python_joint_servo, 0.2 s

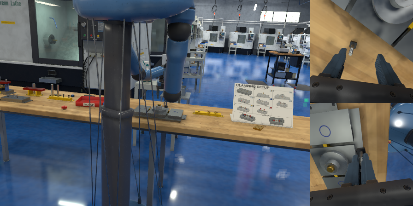R joints -39 13 103 0 -112 -81, 418 65 162, 6 4 -100, -86 -51 -7, 8. L joints 3 32 66 0 -97 48, 622 251 109, 0 0 -100, -78 63 0, 63. Torso joints 816. Base. Camera -978 -893 600, 77 58 -27, 62 -79 5
right.servo_j([-0.685, 0.232, 1.803, 0.002, -1.962, -1.419])
right.gripper.move(0.008)
left.servo_j([0.058, 0.553, 1.144, -0.001, -1.694, 0.836])
left.gripper.move(0.063)
torso.move(0.816)
base.move(0.000, 0.000, 0.000)

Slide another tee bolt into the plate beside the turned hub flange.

right.servo_j([-0.677, 0.219, 1.825, 0.006, -1.967, -1.425])
right.gripper.move(0.000)
left.servo_j([0.047, 0.544, 1.166, -0.005, -1.706, 0.845])
base.move(0.011, 0.031, -0.053)
